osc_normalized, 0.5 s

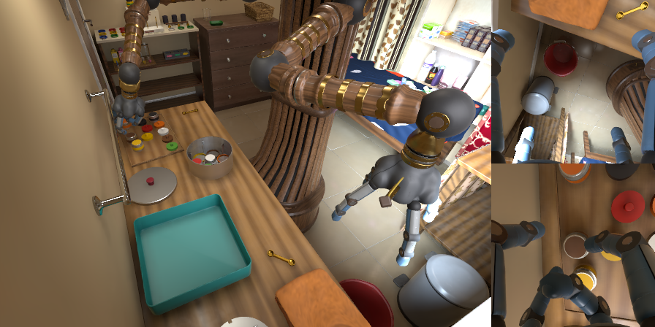R 719 -382 96, 14 -29 -95, -42 85 -32, 19, tips 0 -64 179, 35 0 178, 0 -26 113, -35 0 179. L 557 674 284, 0 0 -100, 70 -71 0, 195, tips 0 110 179, 110 0 179, 0 -110 179, -110 0 179. Base. Camera 1066 709 798, -53 -52 -67, -71 71 1

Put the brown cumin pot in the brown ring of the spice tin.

[0.017, -0.045, -0.141, -0.001, -0.001, -0.021, 0.80, 0.000, 0.000, 0.000, 0.000, 0.000, 0.000, 0.000, 0.000, 0.000, 0.000, 0.000, 0.000, 0.000, 0.000, 0.000, 0.000, 0.000, 0.000, -1.00, 0.000, 0.000, 0.000, 0.000, 0.000, 0.000, 0.000, 0.000, 0.000, 0.000, 0.000, 0.000, 0.000, 0.000, 0.000]
